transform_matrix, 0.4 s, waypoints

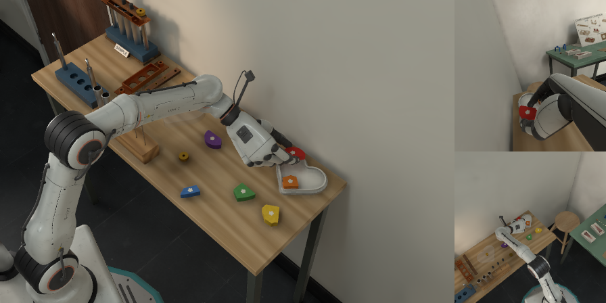R 764 -10 857, 70 -18 -69, -22 -97 3, 19, tips 22 39 176, 21 94 178, 9 64 89, -15 61 79, -31 59 72. Base. Camera 180 -701 1968, 30 55 -78, 87 -49 -1
matrix: 0.674 -0.223 0.704 0.764 -0.130 -0.974 -0.185 -0.010 0.728 0.033 -0.685 0.857; gripper: 0.019; thumb: 0.022 0.039 0.176; index: 0.021 0.094 0.178; middle: 0.009 0.064 0.089; ring: -0.015 0.061 0.079; little: -0.031 0.059 0.072
base: 0.000 0.000 0.000

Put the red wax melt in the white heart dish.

matrix: 0.675 -0.224 0.703 0.763 -0.132 -0.974 -0.184 -0.011 0.726 0.031 -0.687 0.852; gripper: 0.004; thumb: 0.022 0.043 0.176; index: 0.022 0.090 0.177; middle: 0.009 0.063 0.093; ring: -0.014 0.060 0.083; little: -0.030 0.058 0.075
